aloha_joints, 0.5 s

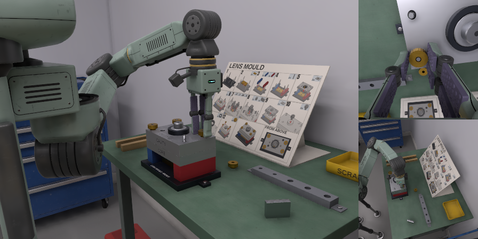R joints -59 107 56 124 56 106 116, 539 -49 983, 0 0 -100, 20 98 0, 26. Torso joints 569. Base. Camera 76 -605 1188, 56 79 -24, 81 -58 -4
[-1.022, 1.867, 0.983, 2.170, 0.972, 1.850, 2.021, 0.22, 0.569, 0.000, 0.000, 0.000]

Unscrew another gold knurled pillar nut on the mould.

[-1.126, 2.018, 1.037, 2.168, 0.897, 1.709, 1.470, 0.17, 0.568, 0.000, 0.000, 0.000]
